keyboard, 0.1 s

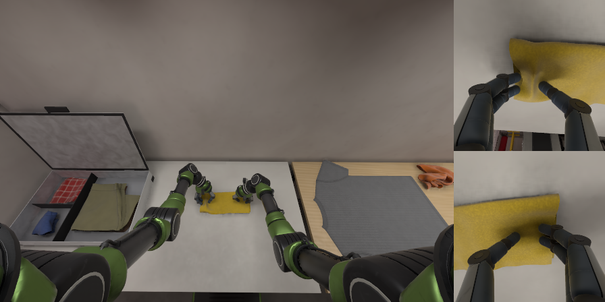R 93 981 393, 0 100 0, 100 0 0, 30, tips 0 -24 145, 12 23 147, -12 23 147. L -128 972 384, 0 95 -31, 100 0 0, 30, tips 0 24 145, 12 -23 147, -12 -23 146. Base. Head 0 52. Camera 1003, 0 79 62, 100 0 0

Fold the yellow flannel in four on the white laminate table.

R> r2 z4 L> r2 x1
